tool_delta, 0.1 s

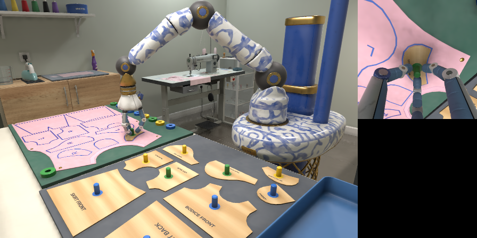R -196 346 915, 0 100 1, 65 1 -76, 23, tips 0 -20 146, 17 9 146, -17 10 146. Base. Camera 386, -1 32 95, 100 3 0

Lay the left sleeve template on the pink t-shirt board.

R500501483500500500502t500500500i501501500m499501500 B500500500
